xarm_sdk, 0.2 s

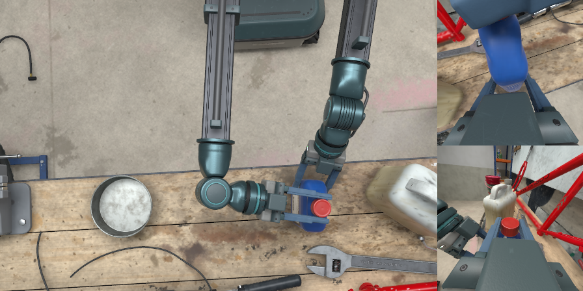R 937 -33 219, 20 96 -21, 98 -20 0, 38. L 901 -33 92, 65 -17 -74, -26 -97 0, 58. Camera 864 -246 1135, -8 0 -100, 6 100 0
right.set_servo_cartesian([937.3, -33.2, 218.7, -179.8, -78.0, 78.1])
right.set_gripper_position(407)
left.set_servo_cartesian([900.6, -33.0, 91.9, -179.6, -42.1, -15.4])
left.set_gripper_position(612)

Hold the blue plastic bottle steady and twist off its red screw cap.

right.set_servo_cartesian([938.5, -32.9, 217.5, -179.8, -78.0, 80.8])
right.set_gripper_position(306)
left.set_servo_cartesian([900.5, -33.2, 91.8, -180.1, -42.5, -15.5])
left.set_gripper_position(507)
